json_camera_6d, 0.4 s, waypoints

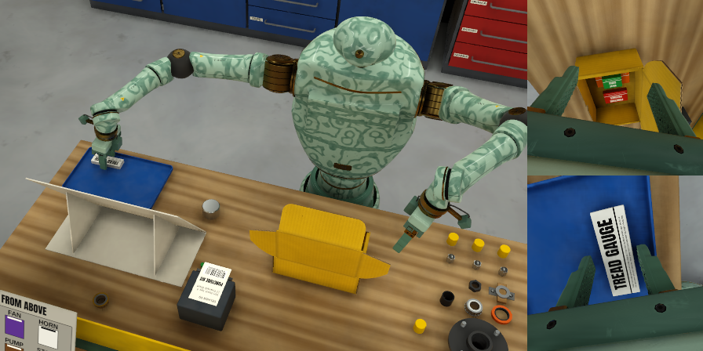R -504 -52 1828, -18 62 76, 26 -72 65, 50. L 354 153 1408, -28 64 72, -57 49 -66, 81. Base. Camera 1359, 1 -67 -75
{"right": {"position": [-0.504, -0.052, 1.828], "rotation": [-0.949, -0.313, 0.034, 0.260, -0.717, 0.647], "gripper": 0.050}, "left": {"position": [0.354, 0.153, 1.408], "rotation": [0.772, 0.594, -0.227, -0.570, 0.488, -0.661], "gripper": 0.081}, "base": [0.000, 0.000, 0.000]}

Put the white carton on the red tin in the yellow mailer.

{"right": {"position": [-0.504, -0.049, 1.831], "rotation": [-0.950, -0.310, 0.028, 0.252, -0.714, 0.654], "gripper": 0.028}, "left": {"position": [0.355, 0.153, 1.408], "rotation": [0.763, 0.601, -0.237, -0.582, 0.480, -0.656], "gripper": 0.081}, "base": [0.000, 0.000, 0.000]}
